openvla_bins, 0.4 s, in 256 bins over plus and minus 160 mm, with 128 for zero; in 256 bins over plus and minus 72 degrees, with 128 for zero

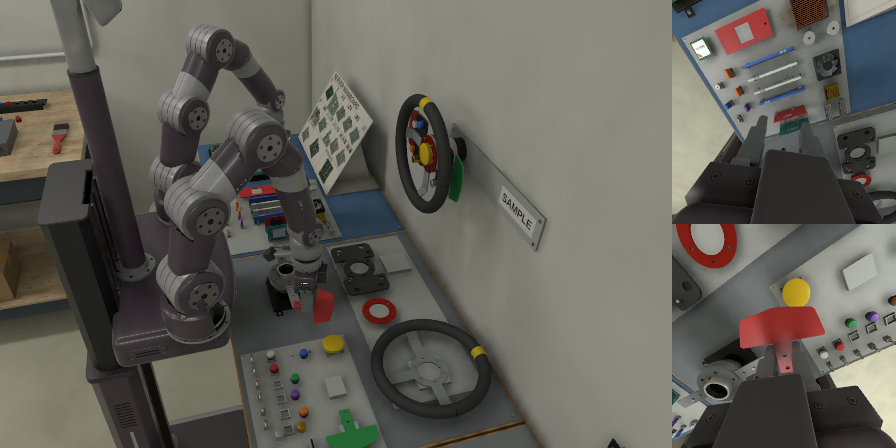R -66 187 1340, 0 79 61, -8 61 -79, 23. L -181 -165 1663, -1 79 61, 97 16 -18, 46. Base. Camera 1951, 2 -79 -61

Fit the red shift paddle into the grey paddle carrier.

98 81 186 129 67 81 0 128 128 128 128 128 128 125 128 128 128
